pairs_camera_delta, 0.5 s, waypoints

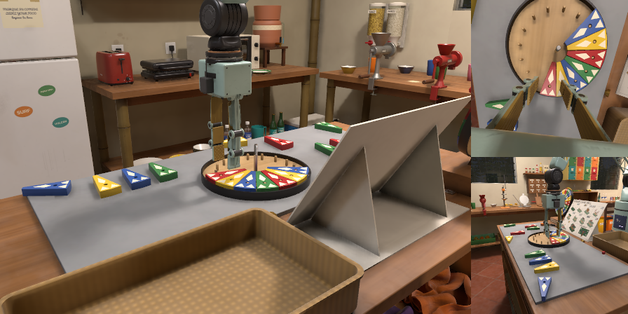R -25 -5 1008, 1 94 35, 56 28 -78, 62. Base. Camera 431, -1 -94 -34

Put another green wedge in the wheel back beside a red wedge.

position x=-69 y=-14 z=+20 rotation rx=-0.7 ry=-32.2 rz=-11.9 | base forward=+0 left=+0 turn_left=+0.0
